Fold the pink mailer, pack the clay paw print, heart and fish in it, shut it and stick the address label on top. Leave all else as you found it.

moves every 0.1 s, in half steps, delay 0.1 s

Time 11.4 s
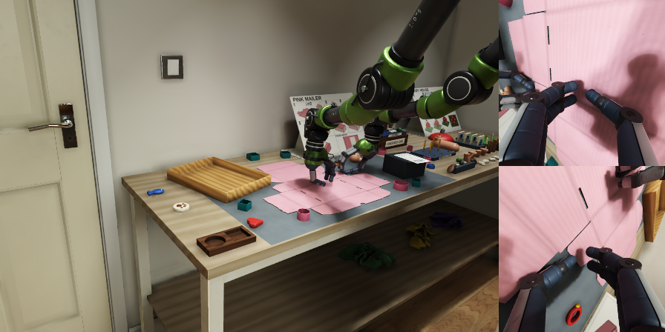C519 R598619583432573493427432491014t500483645i512514647m488514647e663530518 L572619549544584531431554452012t500515645i512486646m488486646e582528465

hold
R492498492
R490490492499500498500t500502500 Lt500518505
R490488492t500503500
R489486490499500496500
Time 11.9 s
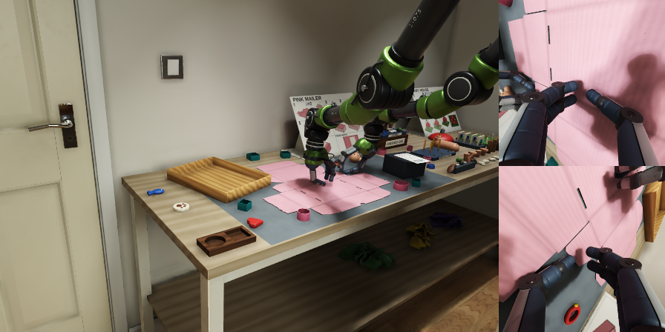C519 R598618583433574493426433491017t500480646i512514647m488514647e663531517 L572619549544584531431554452012t500515645i512486646m488486646e582527465

R489488490499500496500t500507499 L504514499
R489488490t500508498
R489488490497500497500t500509497 Lt500519505
R489488488497500497500t500510497
R487486489498500494500t500511497
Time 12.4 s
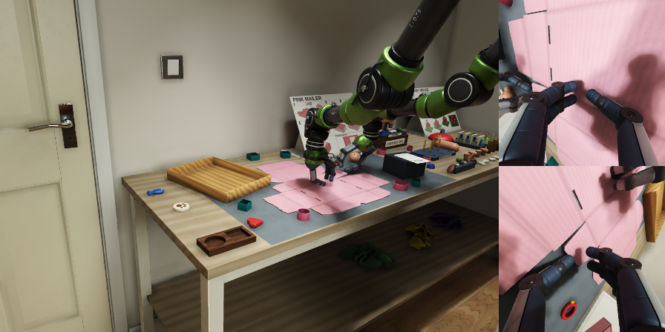C519 R597615582436576494424435491017t500480647i512514647m488514647e663531516 L572619550544584531431554452012t500515645i512486646m488486646e582528465

R484486488498500494500 Lt500519505
R484484488498500494500t500511497
R482484486498500494500
R479484485498500492500 Lt500519505
R478484485498500492500
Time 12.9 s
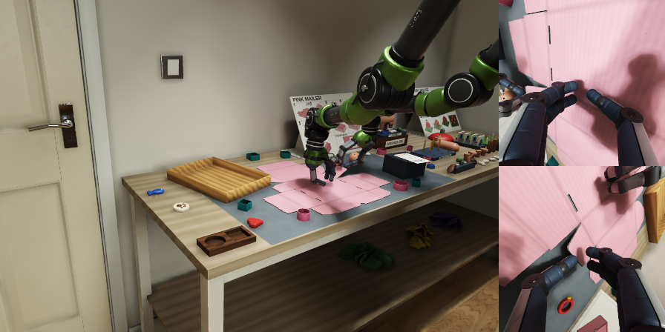C519 R597611582440580494421440490011t500486645i512514647m488514647e662531515 L573618550544584531431554452013t500516645i512486646m488486646e582527465

R476484486500500492500
R474484486500500492500t500502499
R474484486500500494500t500500501
R471484485498500494500t500497501
R471484483t500495502
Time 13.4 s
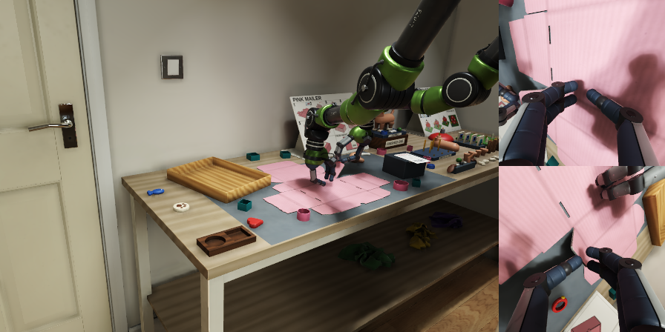C519 R593607579445583494417445490005t500492643i512514647m488514647e660531514 L572618550544584531431554452013t500515645i512486646m488486646e582527465

R470486481t500494503 Lt500519505
R470492479t500493503
R469498477t500493503
R464504474t500492503
R459510471t500491504
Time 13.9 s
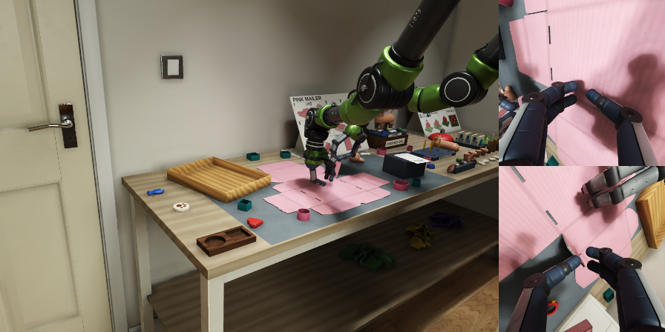C519 R588604576446584494417446491007t500490643i512514647m488514647e658531513 L572618549544584531431554452012t500515646i512486646m488486646e582527465

R455518469t500489504
R455524469t500487505
R455530470500500500500t500485505
R459534471t500483506
R465540476t500481506
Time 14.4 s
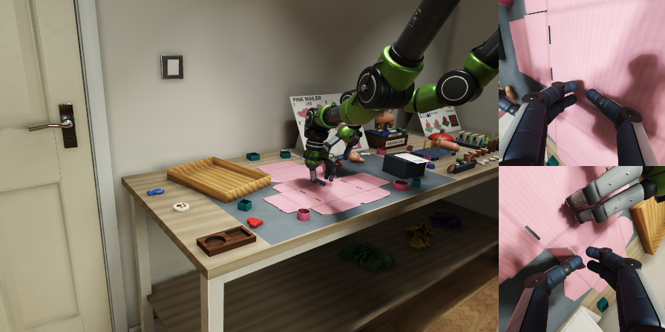C519 R580606570446584494417445490005t500492643i512514647m488514647e654530512 L572618549544584531431554452013t500515646i512486646m488486646e582527465

R468538480t500487503 Lt500520504
R475536482t500495501
R479536485t500499500
R485532490t500503499 Lt500521504
Rt500505499 L501516498
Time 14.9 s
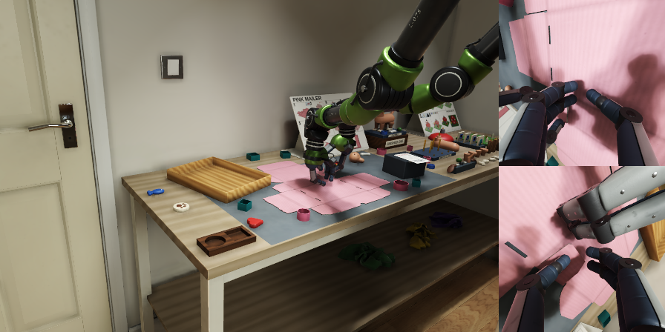C519 R574614566446584494417446490023t500474648i512515647m488515647e649527513 L572618549544584531431554452012t500515645i512486646m488486646e582528465

R505490505t500506499 L499516496t500521505
R521462515t500505499 L498516494
R538444527t500505499
R553444538t500505498
R565458543
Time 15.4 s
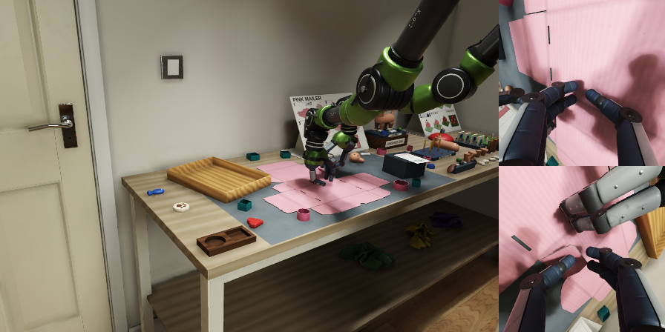C519 R577610568446584494417446491015t500482646i512515647m488515647e651528513 L572619549545584531431554452011t500514645i512486646m488486646e582528465

R573468549t500502499 Lt500523505
R568468548 L499514496
R558462541
R538470527 Lt500524505
R520480513
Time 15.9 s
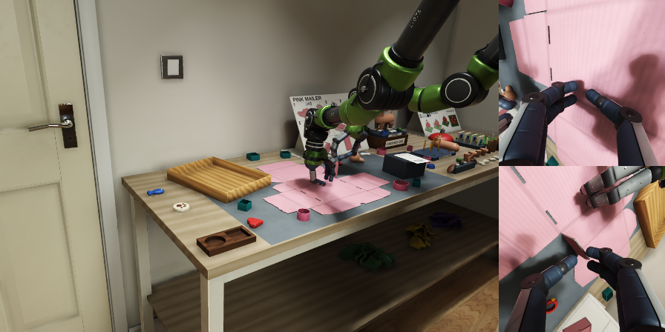C519 R590602577446584494417445491012t500485645i512515647m488515647e658531513 L572619549545584531431554452012t500514645i512486646m488486646e581528465

hold
hold
Lt500525505
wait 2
Lt500526505
R498502501
R496502501
hold
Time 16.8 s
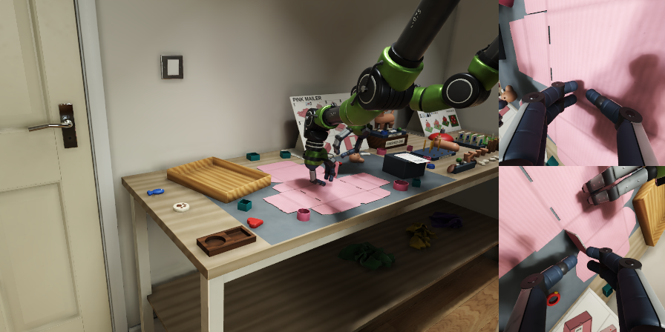C519 R591601578446584494417445491012t500485645i512515647m488515647e659532513 L572619549545584531431555452012t500514645i512486646m488486646e581528465

hold
Lt500527504
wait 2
R507504457501524504500 L499520496t500527505
R514506412501550510500 L499524496t500527505
R522508372502570514500
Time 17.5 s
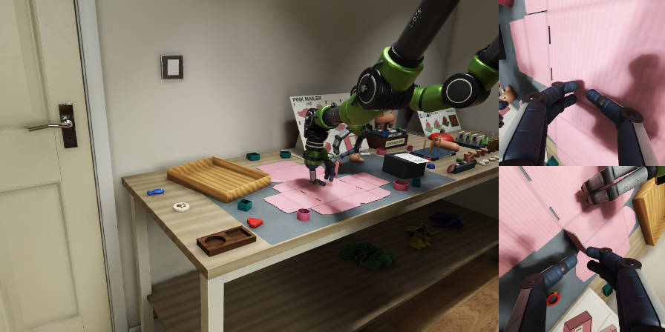C519 R591600578445584495417445492012t500485645i512515647m488515647e660532512 L572619549545584531431555452012t500515645i512486646m488486646e581528465

R526506361502578516500 L499522496t500529505
R527506359502580516500 L499522496
R527508359504580515500
R526508357506580515500 Lt500530505
R525508359507578513500 Lt500531506
